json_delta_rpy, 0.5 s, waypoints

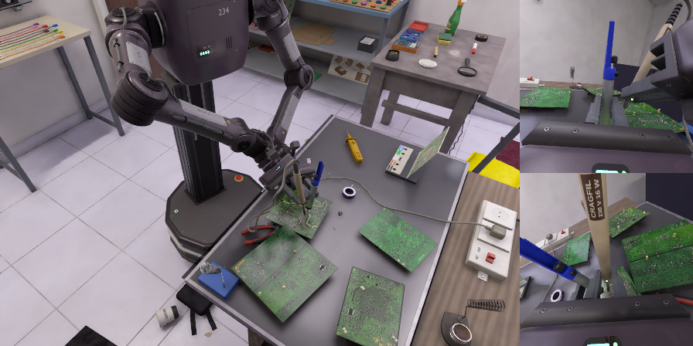R 558 -9 129, 82 19 -54, 5 -96 -26, 17. L 555 41 108, 96 -25 9, -26 -96 12, 18. Base. Camera 994 -490 847, -57 44 -70, 61 79 0

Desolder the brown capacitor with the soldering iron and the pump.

{"right": {"position": {"x": 11.2, "y": -4.4, "z": 9.7}, "rotation": {"roll": -0.4, "pitch": 0.5, "yaw": -0.3}, "grip": 0.00}, "left": {"position": {"x": 2.2, "y": -10.0, "z": -1.2}, "rotation": {"roll": 3.3, "pitch": -0.3, "yaw": 0.0}, "grip": 0.00}, "base": {"forward": -0.1, "left": 0.0, "turn_left": 0.0}}
